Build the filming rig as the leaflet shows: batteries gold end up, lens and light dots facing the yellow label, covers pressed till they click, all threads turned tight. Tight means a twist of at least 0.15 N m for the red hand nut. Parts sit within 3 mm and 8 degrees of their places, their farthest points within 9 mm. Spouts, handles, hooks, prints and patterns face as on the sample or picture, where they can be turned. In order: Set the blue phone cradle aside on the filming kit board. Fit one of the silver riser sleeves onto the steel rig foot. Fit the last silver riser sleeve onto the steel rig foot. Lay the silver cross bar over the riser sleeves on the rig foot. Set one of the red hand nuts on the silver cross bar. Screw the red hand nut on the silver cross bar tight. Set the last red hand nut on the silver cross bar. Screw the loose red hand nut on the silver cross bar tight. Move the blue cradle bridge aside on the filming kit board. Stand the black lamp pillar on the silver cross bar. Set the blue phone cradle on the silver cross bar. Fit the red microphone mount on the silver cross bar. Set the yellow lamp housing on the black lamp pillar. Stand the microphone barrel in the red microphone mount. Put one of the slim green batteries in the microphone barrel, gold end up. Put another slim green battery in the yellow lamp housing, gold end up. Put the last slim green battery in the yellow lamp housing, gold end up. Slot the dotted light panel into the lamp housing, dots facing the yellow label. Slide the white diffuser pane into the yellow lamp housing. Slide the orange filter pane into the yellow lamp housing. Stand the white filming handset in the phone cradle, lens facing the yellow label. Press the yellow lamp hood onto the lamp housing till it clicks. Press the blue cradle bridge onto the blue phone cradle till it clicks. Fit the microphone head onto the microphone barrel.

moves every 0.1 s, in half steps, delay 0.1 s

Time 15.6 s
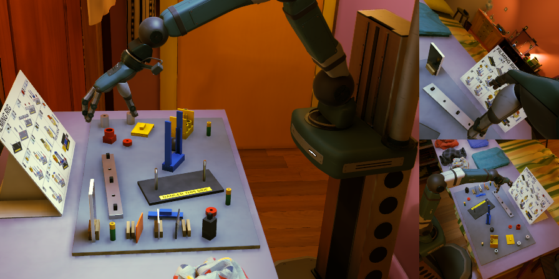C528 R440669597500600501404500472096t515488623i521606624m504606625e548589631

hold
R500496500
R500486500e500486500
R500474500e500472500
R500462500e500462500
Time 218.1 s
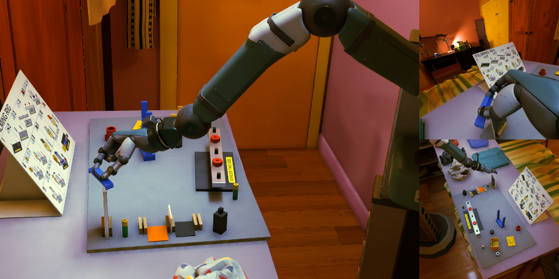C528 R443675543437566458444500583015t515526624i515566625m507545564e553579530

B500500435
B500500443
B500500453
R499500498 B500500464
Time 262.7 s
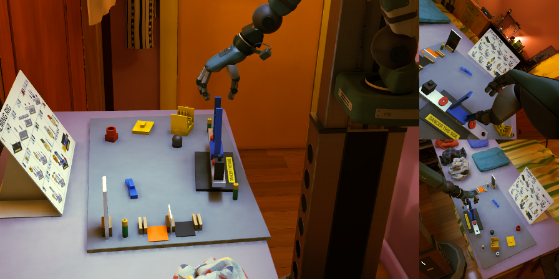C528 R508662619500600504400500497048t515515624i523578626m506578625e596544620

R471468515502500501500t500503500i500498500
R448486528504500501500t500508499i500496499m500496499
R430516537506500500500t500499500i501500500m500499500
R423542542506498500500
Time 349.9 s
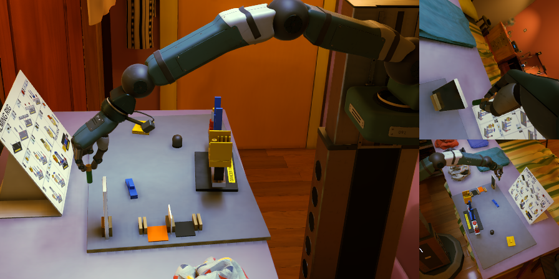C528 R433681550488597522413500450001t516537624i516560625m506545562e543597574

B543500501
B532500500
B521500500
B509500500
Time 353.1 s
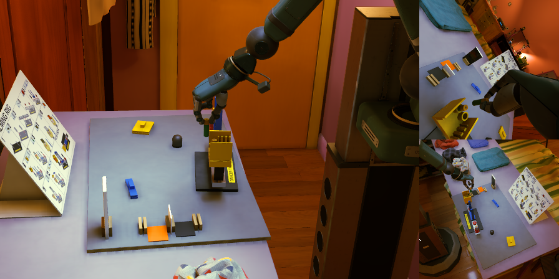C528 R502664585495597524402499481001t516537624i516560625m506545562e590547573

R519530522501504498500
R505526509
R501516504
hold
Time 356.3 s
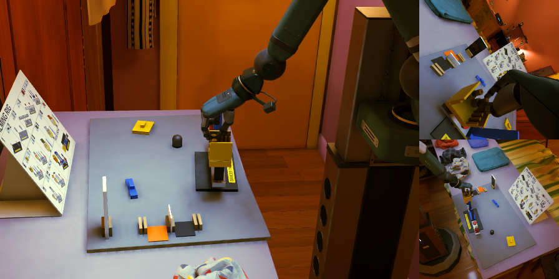C528 R506677588494597525401498484003t516535624i516561626m506545562e583551576

Rt500492500i499507500m500499505
Ri499504500m500499504
Ri500501500m500499508
Rm500500504
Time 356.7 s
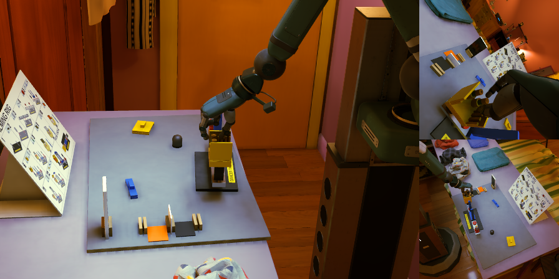C528 R506677588494597525401498484013t516528624i515567626m506544566e583551576

R500498500
R500494500m500500502
R500482500m500500502
R502470499m500500502
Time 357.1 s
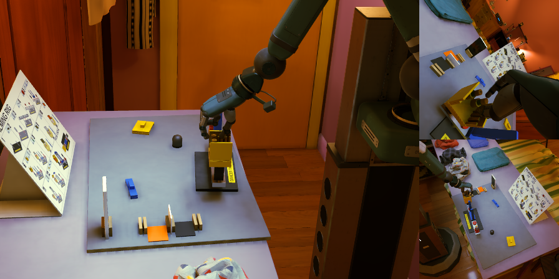C528 R506676588494597525401498484013t516527624i515566626m507543570e583551576

R502460499m500500502
R500460500m500500502
R498474501m500500502
Rm500500502
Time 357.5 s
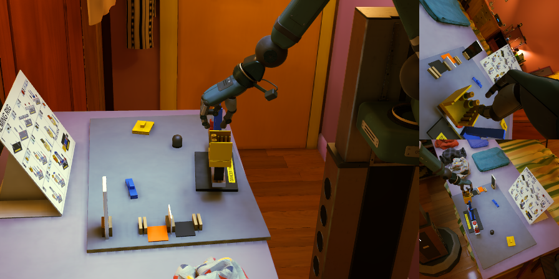C528 R506668588494597525401498484013t516527624i515566625m507543573e589548575

hold
R500500500
B501500500
B509500500
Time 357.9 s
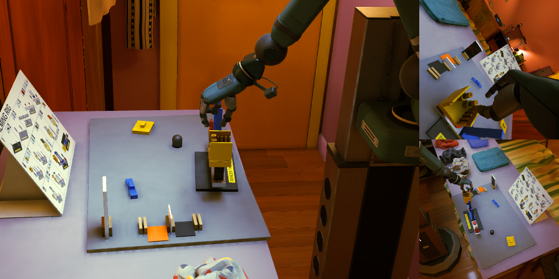C528 R506668588494597525401498484013t516527624i515566625m507543574e590547575

B524500500
B540500500
B548500500
B546500500
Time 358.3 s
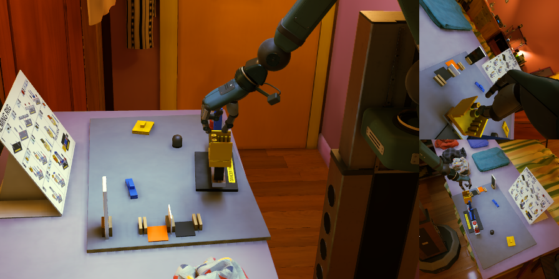C528 R507668576494597525401498484013t516527624i515566625m507543574e591547566

B537500500
B522500500
hold
hold
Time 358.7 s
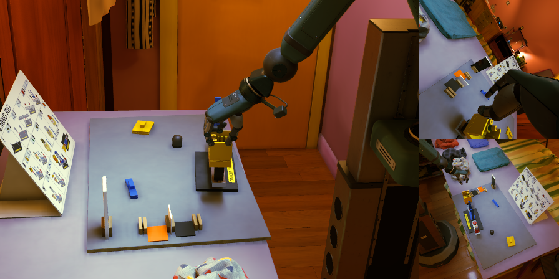C528 R508668563494597525401498484013t516527624i515566625m507543574e593547550

hold
hold
hold
hold
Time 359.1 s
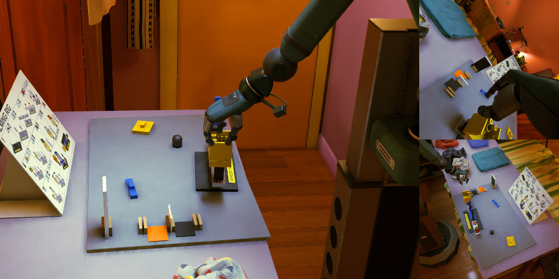C528 R508668563494597525401498484013t516527624i515566625m507543574e593547550

R501500502
hold
hold
R494512493496504499500t500497500i500503500
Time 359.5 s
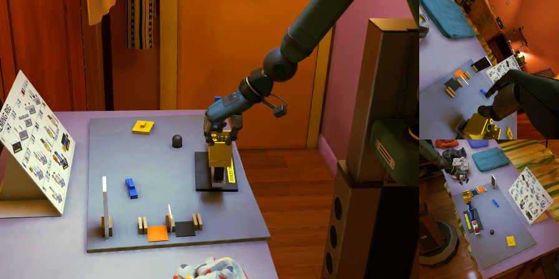C528 R508668563494597525401498484013t516527624i515566625m507543574e593547550

R488528487490508501500
R481550478485514500500
R477566471481518499500
R471580465477522500500
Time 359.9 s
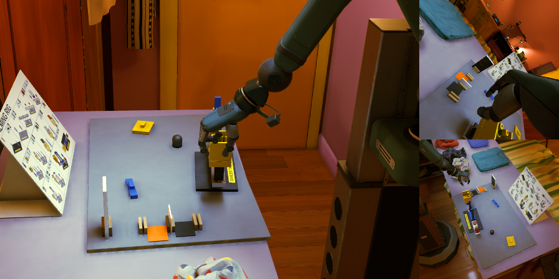C528 R505676560496598517400497492017t515524624i515569625m507543574e587550550

R468588462473524502500
R467592460473526500500
R467590460475524499500
R473582464477520500500
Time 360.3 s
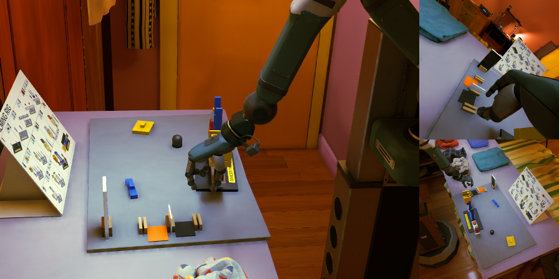C528 R499695551498600498401498511017t515524624i515569626m507543574e570562550

R479574473482518501500
R487562483488512501500
R493554492
R499540496498502501500
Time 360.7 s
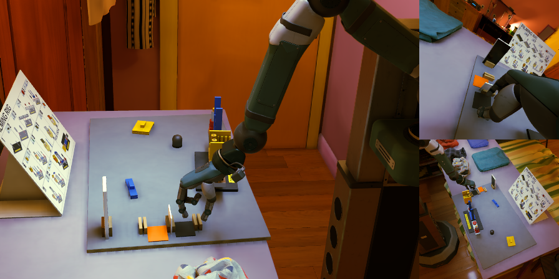C528 R495710546497599488402500522017t515524624i515569626m507543574e558575548

R499528498
hold
R500504500
hold
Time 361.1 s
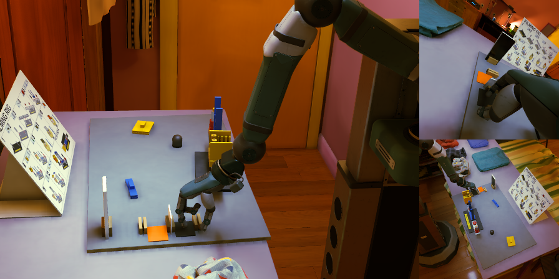C528 R494715546497599487403500522017t515524624i515569626m507543574e554580548

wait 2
R501506502
R501514502
R500516500
R500512500
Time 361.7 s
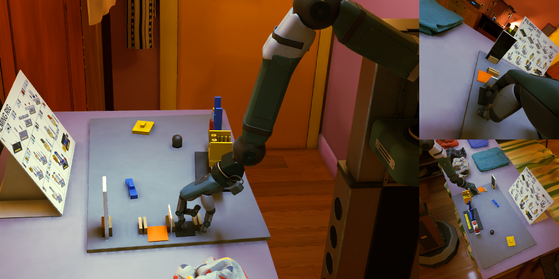C528 R494717546497599487403500522017t515524624i515569626m507543574e553582548

R502508499
hold
hold
R504504491499498498500
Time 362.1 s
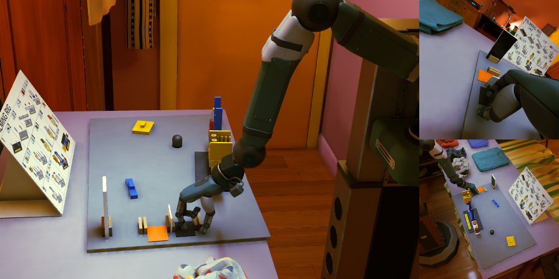C528 R494718546496599487403499522017t515524624i516569625m507543574e553583548

R505504482499496498500i499501500
R505504476499494498500
R507504473499494498500
R507504473499494498500
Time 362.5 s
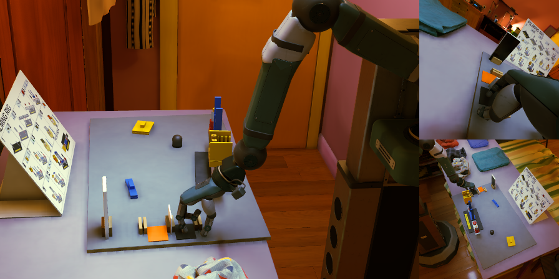C528 R495718542497599487402499520017t515524624i515570625m507543574e553582547

R507504473499494498500
R505500476499494498500
R505496480
R502488487
